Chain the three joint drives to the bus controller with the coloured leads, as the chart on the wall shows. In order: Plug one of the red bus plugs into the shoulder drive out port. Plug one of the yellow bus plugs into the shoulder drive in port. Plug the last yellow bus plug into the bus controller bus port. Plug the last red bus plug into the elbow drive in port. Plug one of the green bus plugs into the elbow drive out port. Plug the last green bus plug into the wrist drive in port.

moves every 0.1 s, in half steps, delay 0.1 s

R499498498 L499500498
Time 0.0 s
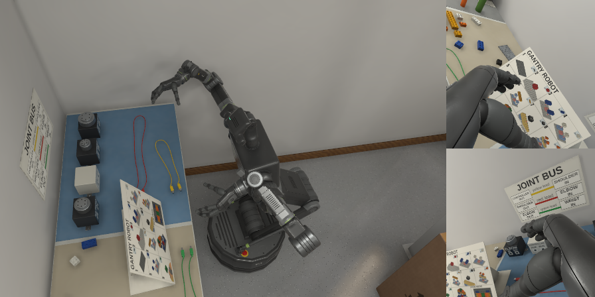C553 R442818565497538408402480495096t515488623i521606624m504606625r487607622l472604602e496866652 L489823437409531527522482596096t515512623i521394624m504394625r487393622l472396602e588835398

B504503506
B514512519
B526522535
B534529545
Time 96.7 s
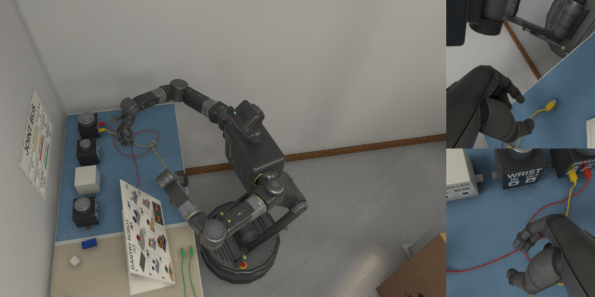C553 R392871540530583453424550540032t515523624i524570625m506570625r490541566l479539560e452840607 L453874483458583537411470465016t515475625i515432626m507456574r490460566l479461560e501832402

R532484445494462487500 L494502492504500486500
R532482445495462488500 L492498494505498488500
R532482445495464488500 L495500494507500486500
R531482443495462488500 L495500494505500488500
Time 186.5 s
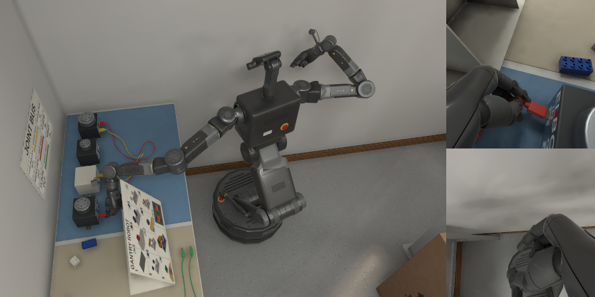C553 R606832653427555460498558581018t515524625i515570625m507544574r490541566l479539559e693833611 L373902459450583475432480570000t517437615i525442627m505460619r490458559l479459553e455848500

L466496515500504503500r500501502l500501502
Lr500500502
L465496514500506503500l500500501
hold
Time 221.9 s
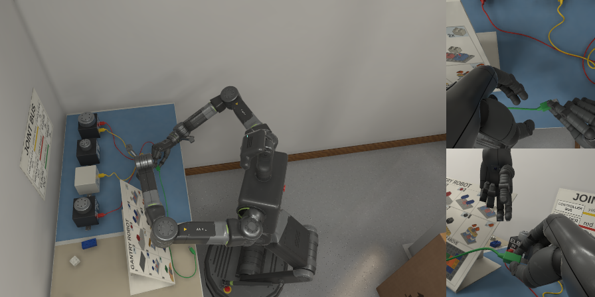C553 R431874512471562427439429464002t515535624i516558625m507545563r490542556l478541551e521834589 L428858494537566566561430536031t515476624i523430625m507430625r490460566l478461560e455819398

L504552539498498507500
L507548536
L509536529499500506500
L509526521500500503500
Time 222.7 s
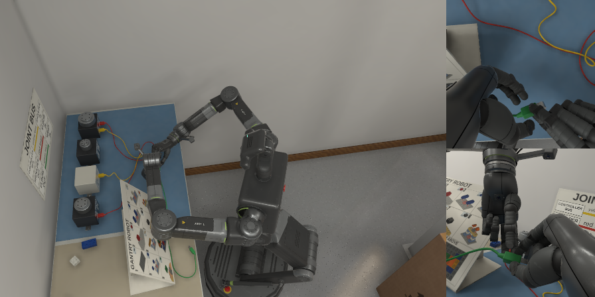C553 R431874512471562427439429464002t515535624i516558625m507545563r490542556l478541551e521834589 L430873506533569564564434538031t515476624i523430625m507430625r490460566l478461560e453825408

hold
hold
hold
hold
L500498500497500505500t500497500i500503500m500502500
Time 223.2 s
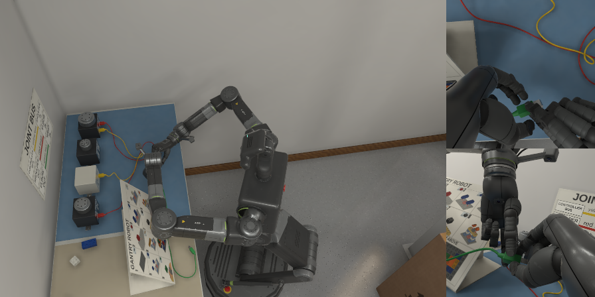C553 R431874512471562427439429464002t515535624i516558625m507545563r490542556l478541551e521834589 L431875507533569564564434538031t515476624i523430625m507430625r490460566l478461560e453825409

Rt503519493r500501499l500501500 L500496500495498509500t500495500i500505500m500504500
L500496500i500505500m500504500
L500496497498500504500t500495500i500505500m500504500
Lt500496500i500505500m500504500
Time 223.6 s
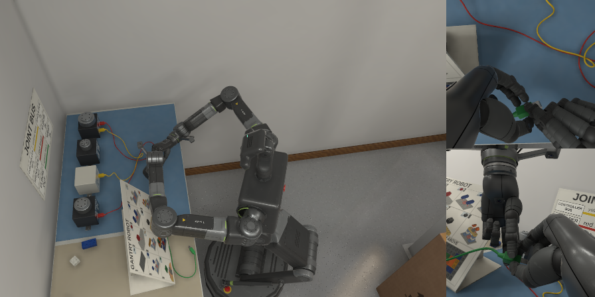C553 R431874512471562427439429464002t516535624i516558625m507545563r490543556l478542551e521834589 L430875508530572563567437540023t515472624i523435625m506434625r490460566l478461560e453824410

Lt500496500i500505500m500504500
Lt500496500i500506500m500504500
Lt500496500i500501500m500504500
Lt500498500m500504500
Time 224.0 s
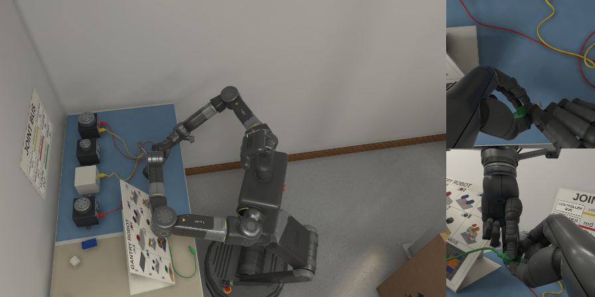C553 R431874512471562427439429464002t516535624i516558625m507545563r490543556l478542551e521834589 L430875507530572562567438540014t515468624i524439626m506438625r490460566l478461560e453824410

Li500504499m499500500
Lt500494498i499507498m500502499r500500499l500500499
Lt500489496i499509497m500504497r500500497l501500497
Lt501486495i498509497m500506497
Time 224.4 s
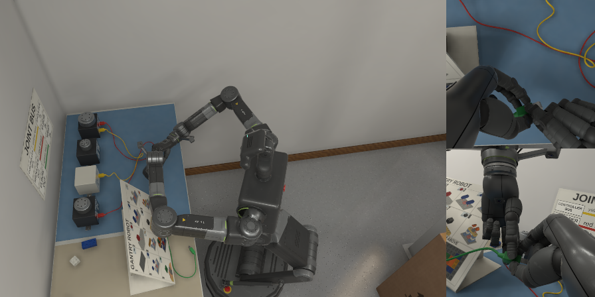C553 R431874512471562427439429464002t516535624i516558625m507545563r490543556l478542551e521834589 L430875507530572563567438540013t515467624i524440626m506439625r490460566l478461559e453824410

Lt501487496r500500497
Lr500500497l501499497
hold
Rt502515495i502486495 Lr500500497
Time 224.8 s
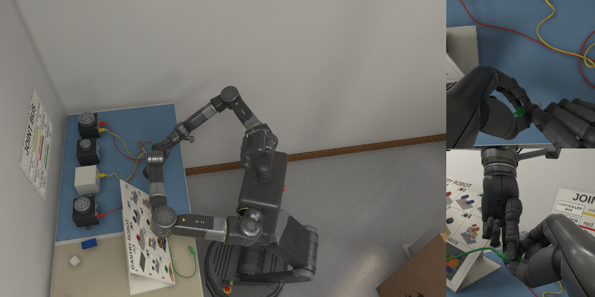C553 R431874512471562427439429464002t516535624i516558625m507545563r490543556l478542551e521834589 L430875507530572563567438540012t515466624i523440626m506440625r490460562l479460555e453824410

Rt501505499i501495499 Lr500500497l500500498
R502498499t500499500i500501500
Rt500499500i500501500 Li499509497r500499497l500500498
R504494502t500498500i500502500
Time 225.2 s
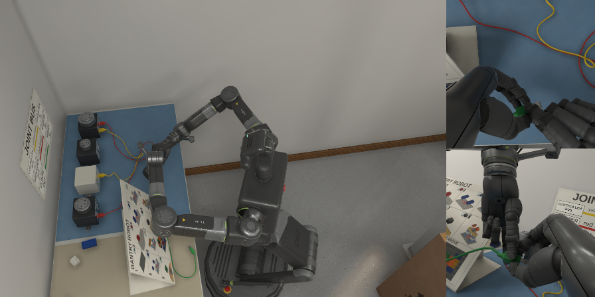C553 R431874512471562427439429464004t516533624i516559626m507545563r490543556l478542551e521834589 L430875507530572563567438540012t515466624i523440626m506440625r491460559l479460553e453824410

R510480518t500498500i500502500
R515464537t500494500i500506500m500500502r500499501l500499501 Lr499499499l500499499
R516448554496504498500t499492500i499509500m500501504r500499502l500500503
R514440564492510496500m500499506r500499505l500499503
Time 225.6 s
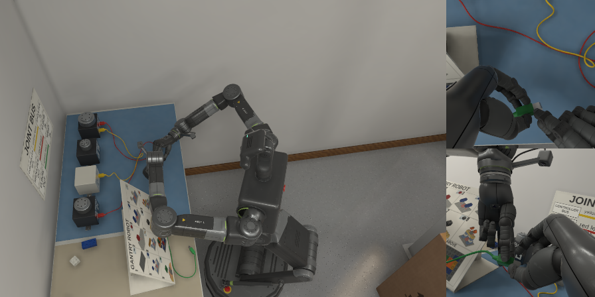C553 R433870517471562427439429465010t516529624i516563626m507545564r490542556l478542551e524831590 L430875507530572563567438540012t515467624i524441626m506440625r490459557l479459552e453824410

R503438560486520493500m500497506r500499504l501498506 Lt502487496r500499499l500499499
R491442549482528491500m500498505r500498506
R483446543478530490500m499500505r500500504l500500503
R483450543477532488500m499500502r500501503l500500502
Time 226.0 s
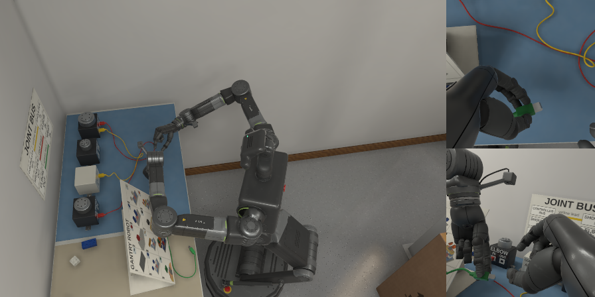C553 R432858529463556426431430481018t515524624i515570626m507543571r490540562l478539557e534828594 L431875507530572563567438540011t515467624i524441626m506440625r490458556l478458551e453824410

R487452544477532488500m500500502r500500502
R493454548477530488500m500500502 L502498499
R500456550477530485500l501500501 L496498498500498500500
R503458550476528484500r500499501 L492498499498496501500
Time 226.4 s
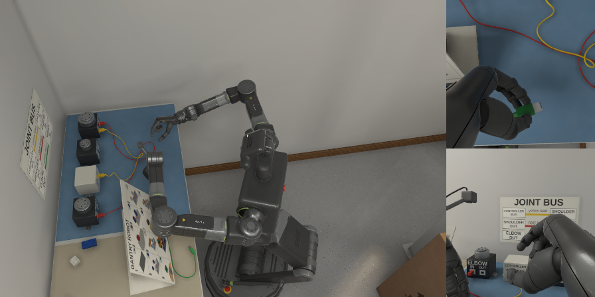C553 R429849538452547426424435508018t515524624i515570626m506543574r490541565l478540559e541830596 L430875507530572563567438540011t515467624i524441626m506440625r490458556l478458551e453824410

R510460549475526482500l501499501 L484498500498494501500
R514462551475526482500r500500501 L480496501498494501500e503490510
R521462550475526479500 L476496499498492501500
R528466549475524479500 L473496499498492501500
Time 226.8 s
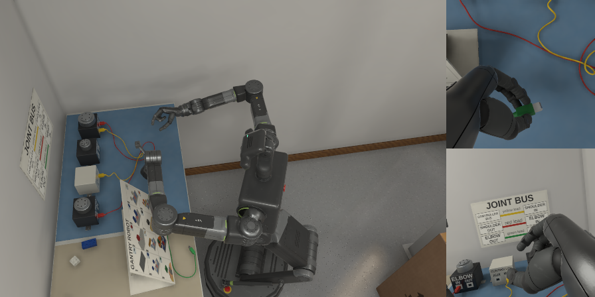C553 R431841549444541428421449533018t515524624i515570626m506543574r490540566l479539560e550831598 L427875508527573563566438543011t515467624i524441626m506440625r490458556l478458551e453823412

R536466546476522478500 L470498499500492503500
R543472542475520476500 L469498500500492503500
R551474536474516475500 L470496502498490504500
R557478531474514472500 L470496502497490503500
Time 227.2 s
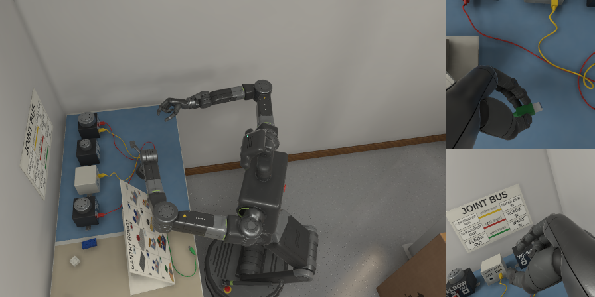C553 R438835559439538430421469552018t515524624i515570626m506543574r490540566l479539560e560831599 L420875508522574564564440547011t515467624i524441626m506440625r490458556l478458551e454823415

R567478525474512469500 L470496502498490501500
R577478517476510468500 L472498500498490501500t503487496r500499500
R586480506477506470500 L470498499498490501500
R596482496479504468500 L470496499497490503500
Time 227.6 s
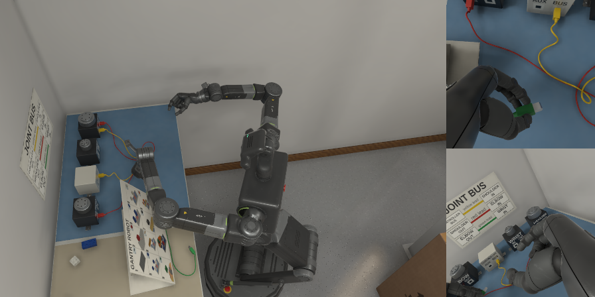C553 R451832564441538428422496562018t515524624i515570626m506543574r490540566l479539560e572835598 L414874509517575564561441553012t515467624i524441626m506440625r490457556l478458551e454823419

R603486487481500464500 L469496500498492504500
R608488480483498464500 L470496502500492503500
R612490472486494465500 L470498502500490503500
R611492465489492465500 L470498502498490501500
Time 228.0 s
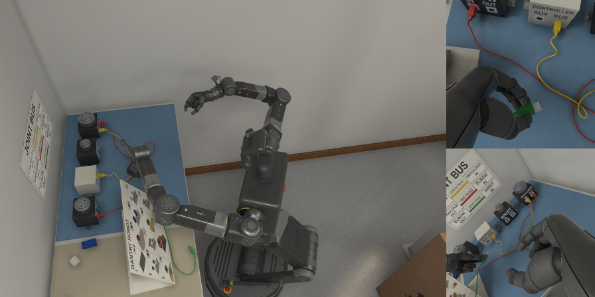C553 R472830562449540424424522562018t515524624i515570626m506543574r490540566l479539560e583841595 L407874510513576564559443557012t515467624i524441626m506440625r490457556l478458551e455823423

R610494460492490465500 L470496502497490503500
R608498457495490465500 L469496500498490501500
R606500456496490467500e516524492 L472498500500492503500
R605502454499490467500 L472498500500492503500
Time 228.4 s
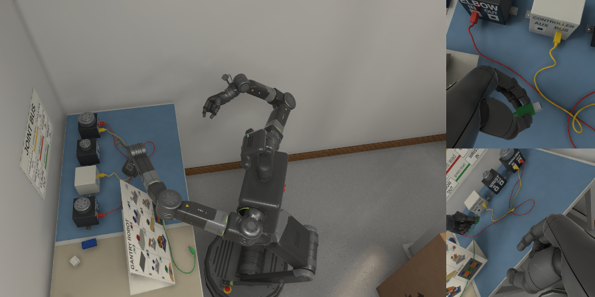C553 R495830554464546419429543556018t515524624i515570626m506543574r490540566l479539560e590846593 L401874510507577563555444561012t515467624i524441626m506440625r490457556l478458551e456824429

R602502454502488467500 L477496501498492504500
R598506455503488469500 L479496500498492501500
R583504462502488475500 L484496500498494501500e508512522
R564504470502492480500 L486498499e505512522
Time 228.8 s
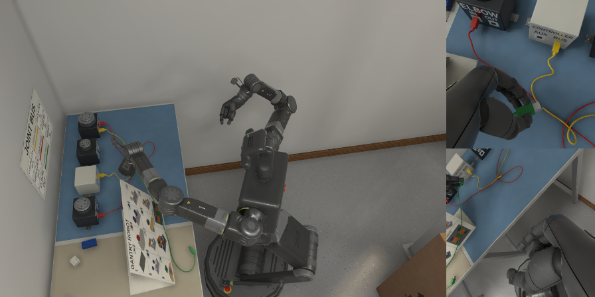C553 R515831545479552417436557552018t515524624i515570626m506543574r490540566l479539560e592849591 L396874511503578563553445565012t515467624i524441626m506440625r490457556l478458551e457825434

R533500483503494487500 Le503508510
R511498491
hold
hold
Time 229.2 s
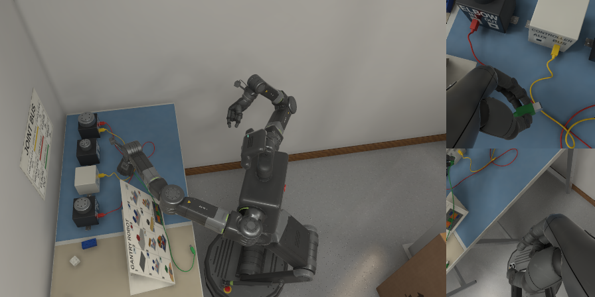C553 R522832542486554417438561550018t515524624i515570626m506543574r490540566l479539560e593849591 L395874511503578563553446565012t515467624i524441626m506440625r490457556l478458551e458827436

hold
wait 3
R499496496
hold
hold
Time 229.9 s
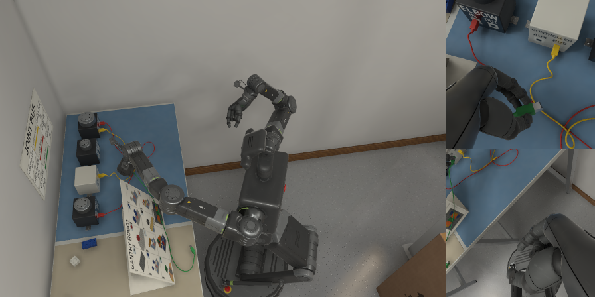C553 R521832542486554417438561550018t515524624i515570626m506543574r490540566l479539560e592848591 L395874511502578563553446565012t515467624i524441626m506440625r490457556l478458551e458827436

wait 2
L501498494
L501498492500498500500 B501499499
L501498489 B501498498
L500498487 B501498497
L501498486 B502498497
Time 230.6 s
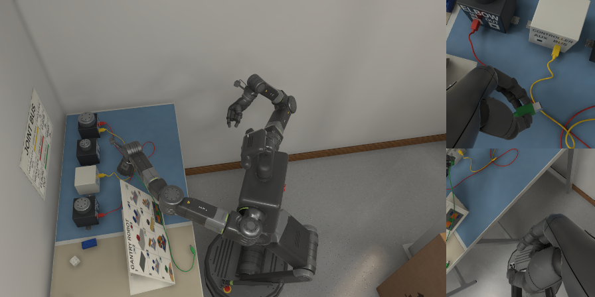C553 R521832543486554417438561550018t515524624i515570626m506543574r490540566l479539560e592848592 L395874511502578563552446566012t515467624i524441626m506440625r490457556l478458551e457826436

R500498497 L500498482500498500500 B502497496
L499498477 B502496496
L501500476500498500500 B502496495
L502498475500498500500 B503496495
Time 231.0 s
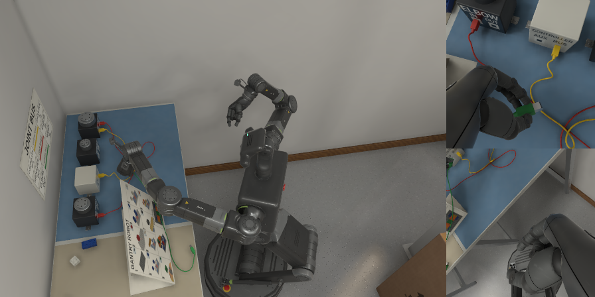C553 R522832544485554417439561551018t515524624i515570626m506543574r490540566l479539560e593848593 L395874511502578563552446566012t515467624i524441626m506440625r490457556l478458551e455826434

L501498470 B503495494
R500498497 L499498467500498500500 B504494494
L500498466500498500500 B504494493
L499498464500496500500 B504494492
